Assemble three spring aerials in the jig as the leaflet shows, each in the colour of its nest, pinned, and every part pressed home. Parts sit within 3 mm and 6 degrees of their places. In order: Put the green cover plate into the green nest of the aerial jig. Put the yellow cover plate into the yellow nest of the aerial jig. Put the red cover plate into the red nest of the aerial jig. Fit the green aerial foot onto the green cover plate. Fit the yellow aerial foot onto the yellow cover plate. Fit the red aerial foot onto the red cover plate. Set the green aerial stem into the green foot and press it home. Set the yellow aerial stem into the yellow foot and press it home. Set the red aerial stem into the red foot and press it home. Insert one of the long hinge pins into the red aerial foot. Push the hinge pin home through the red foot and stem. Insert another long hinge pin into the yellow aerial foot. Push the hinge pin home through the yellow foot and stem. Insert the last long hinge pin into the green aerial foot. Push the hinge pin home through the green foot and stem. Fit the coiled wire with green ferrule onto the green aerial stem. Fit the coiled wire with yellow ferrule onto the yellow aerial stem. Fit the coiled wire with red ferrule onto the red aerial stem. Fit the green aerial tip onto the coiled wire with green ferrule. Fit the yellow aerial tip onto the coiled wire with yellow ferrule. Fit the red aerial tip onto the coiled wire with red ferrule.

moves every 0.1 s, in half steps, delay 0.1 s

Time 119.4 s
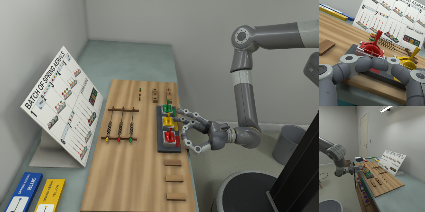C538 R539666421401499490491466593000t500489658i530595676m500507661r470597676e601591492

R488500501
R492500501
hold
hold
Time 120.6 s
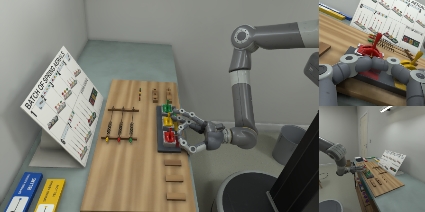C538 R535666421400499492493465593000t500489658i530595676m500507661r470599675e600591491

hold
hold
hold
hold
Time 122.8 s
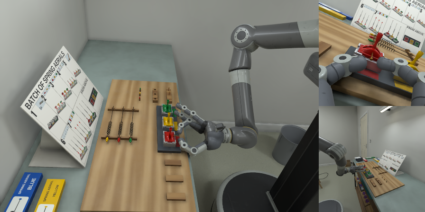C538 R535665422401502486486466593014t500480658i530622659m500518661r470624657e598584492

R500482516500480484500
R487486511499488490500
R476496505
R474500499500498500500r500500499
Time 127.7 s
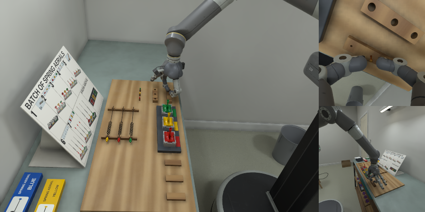C538 R530669501500600500452500587011t500481658i530625657m500516661r470624657e600531494

Rt500505500m500494500
Rt500504500m500494500
Rt500504500m500495500
Rt500504500
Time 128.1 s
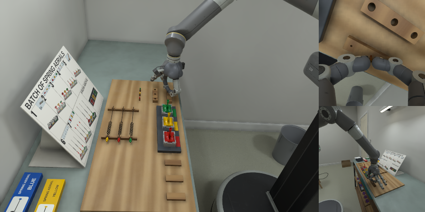C538 R530669501500600500452500587000t500486658i530625657m500509661r470624657e600531494

Rt500502498i500499501m500495497r500499501
Ri500496503m500494496r500496503
Rt500503498i500495505m500493496r500494505
Ri500495504m500495498
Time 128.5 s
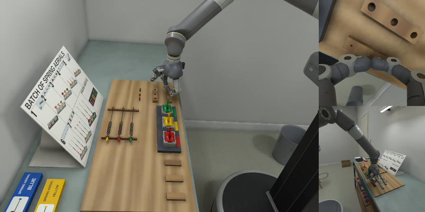C538 R530669501500600500452500588000t500487657i530621660m500507659r470621660e600531494

Ri500496503r500496503
R500496500r500497502
R500488500i500498501
R500468498500498502500
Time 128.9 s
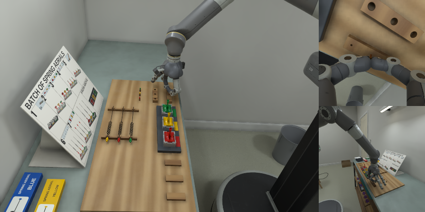C538 R530668501500600500452500588000t500487658i530617663m500507660r470617663e601530494

R502448496500498504500i500499501r500500501
R506454483500502516500i500499501r500499501e538450514
R514476466497502530500t500503498i500497503m500495497r500496503
R520490460496502539500t500504498i500494504m500494497r500497502
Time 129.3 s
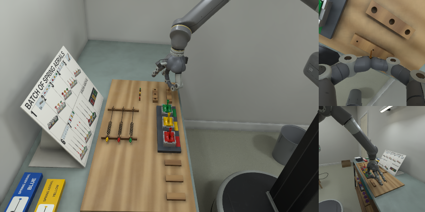C538 R531659497488599500452494588000t500487658i530616664m500506660r470615665e608519496

R518494458496502539500i500494504r500495503
R514500462496502533500t500505497m500493496r500495503
R512504464495500529500m500492496
R512504466495500529500t500506497i500499501m500491495
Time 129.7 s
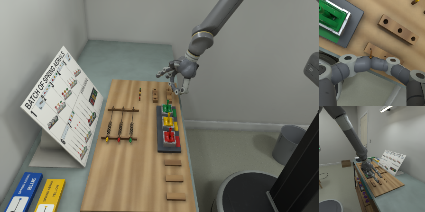C538 R534659489463593497456485588000t500488658i530610668m500506660r470610668e610509490

R514504464495502531500i500498501r500498501e463480434
R514502462496502535500t500507496m500490494r500498501e469496455
R514504466498502536500i500498501m500489494r500498501e481516490
R514506466498502538500t500508495m500488493r500499501e495534529
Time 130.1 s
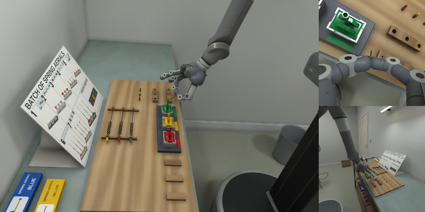C538 R537659481441581495461478590000t500488658i530608669m500506660r470608669e603508481

R516508460496502541500i500499501e509556563
R517508452495502545500t500509494m500487492r500499501e524584594
R519506450495502549500t500510494i500498501m500486491r500498501e527610602
R517506450495502549500e526630592
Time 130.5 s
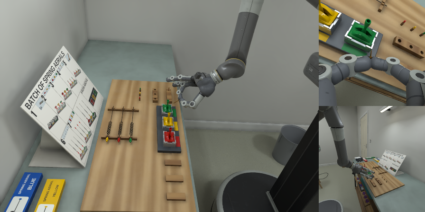C538 R540660471419558494472470591000t500488658i530607670m500506660r470607670e606524497

R514508448495502549500i500497501m500485490r500497502e525644578
R512510448493502549500t500511493i500498501m500484490e516652553
R514514448494502551500i500498502m500483489r500497502e501656524
R514516448493502551500e501660506
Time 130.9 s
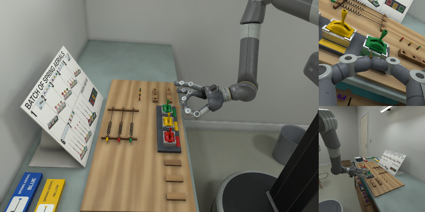C538 R544662461404527494485465593000t500488658i530604671m500506660r470604672e608554508

R513516452495500545500t500512492i500497502m500481488r500497501
R510514461496500537500
R506508477497502525500t500513491i500497501m500480487r500497501
Rt500514490i500497501m500480486r500497502
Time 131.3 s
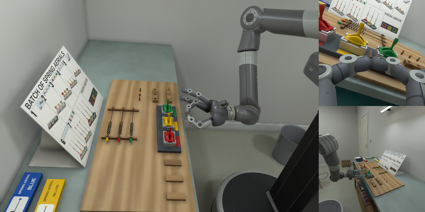C538 R546664453400501495495465594000t500488658i530601673m500506661r470601673e612580508

R500500498
Rt500515490i500497501m500478485r500497502
hold
R495502489t500515489i500497502m500478484r500497501
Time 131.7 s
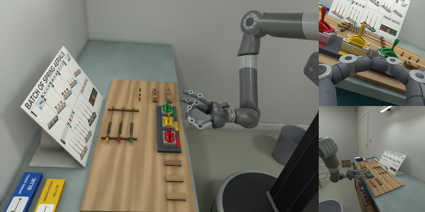C538 R546664452400500495495466594000t500488658i530597675m500506661r470598675e613580508

R487506473500500502500
R480508464
R478508462500500502500
R477504474
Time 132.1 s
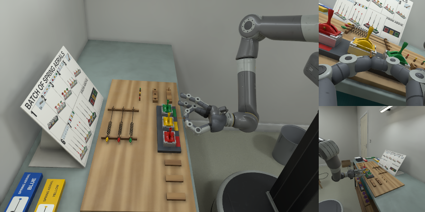C538 R542665445400498495496466594000t500488658i530596676m500506661r470595676e610585505

R477502490
R480500498
R484500500
R488500499
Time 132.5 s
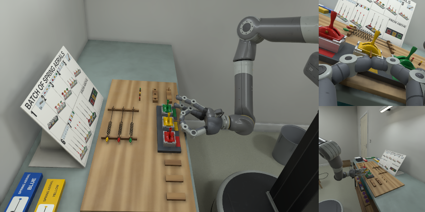C538 R538666444400498495496466594000t500488658i530596676m500506661r470595676e608585503

R488500499
R492500501
hold
hold
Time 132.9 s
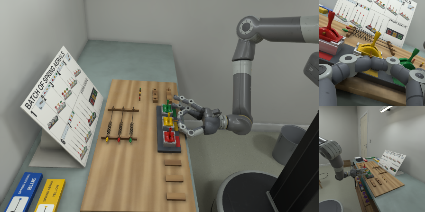C538 R536666444400498495496466594000t500488658i530596676m500506661r470595676e608585502

R496500500
R490500499
R486500500
R486500500
hold
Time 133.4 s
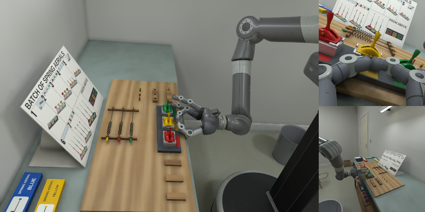C538 R534666444400498495496465594000t500488658i530596676m500506661r470597675e607585502

hold
hold
Rt500511493i500499500m500484490
Rt500503498i500499500m500495497r500499500
Rt500499500i500501500m500501500r500500501
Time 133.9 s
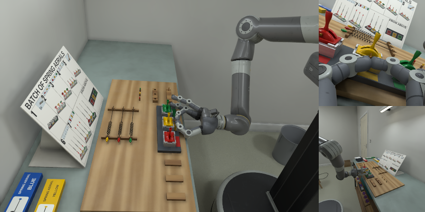C538 R534666444400498496497465594000t500488658i530595676m500506661r470597675e607585502

Rt500497500i500501500m500502500r500500501
Rt500496500m500504500r500499500
Rt500495500i500501499m500506500r500501499
Rt500494500i500515492m500509500r500507496
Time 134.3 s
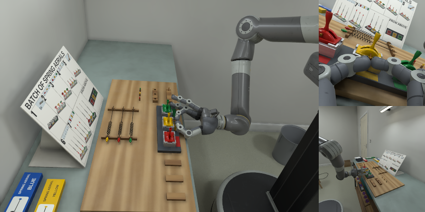C538 R534666444400498496496465594002t500484658i530596676m500510661r470598674e607585502

Rt500496499i500517490m500507499r500516491
Ri500516490r500518489
Ri500513490r500521485
R502500500500496498500i500512490r500513490
